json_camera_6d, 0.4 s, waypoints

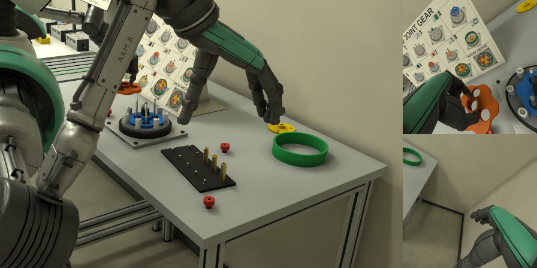R 33 -28 686, -7 91 41, 94 -8 32, 96, tips 15 -12 123, 21 106 124, 4 106 125, -13 107 122, -28 104 102. L -232 -158 1540, -7 91 42, -67 26 -69, 17, tips 15 -24 124, 15 -68 126, 7 -45 63, -10 -42 56, -22 -42 51. Base. Camera 1469, 7 -91 -41
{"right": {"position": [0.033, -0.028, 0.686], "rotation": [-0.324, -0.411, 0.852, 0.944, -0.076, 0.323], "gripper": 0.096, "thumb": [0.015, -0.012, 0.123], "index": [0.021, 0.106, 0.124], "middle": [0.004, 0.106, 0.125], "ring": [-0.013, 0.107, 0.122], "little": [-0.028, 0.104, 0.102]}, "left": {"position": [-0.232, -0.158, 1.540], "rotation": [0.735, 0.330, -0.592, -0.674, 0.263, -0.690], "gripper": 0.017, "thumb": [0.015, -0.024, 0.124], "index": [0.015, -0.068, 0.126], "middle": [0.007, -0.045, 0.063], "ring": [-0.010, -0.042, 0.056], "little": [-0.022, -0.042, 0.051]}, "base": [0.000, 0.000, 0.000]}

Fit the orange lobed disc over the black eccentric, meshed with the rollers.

{"right": {"position": [0.034, -0.028, 0.686], "rotation": [-0.324, -0.412, 0.851, 0.944, -0.076, 0.322], "gripper": 0.096, "thumb": [0.015, -0.012, 0.123], "index": [0.021, 0.106, 0.124], "middle": [0.004, 0.106, 0.125], "ring": [-0.013, 0.107, 0.122], "little": [-0.028, 0.104, 0.102]}, "left": {"position": [-0.166, -0.147, 1.442], "rotation": [0.907, 0.227, -0.356, -0.417, 0.350, -0.839], "gripper": 0.003, "thumb": [0.016, -0.033, 0.122], "index": [0.016, -0.059, 0.123], "middle": [0.007, -0.044, 0.063], "ring": [-0.011, -0.043, 0.056], "little": [-0.022, -0.042, 0.051]}, "base": [0.000, 0.000, 0.000]}
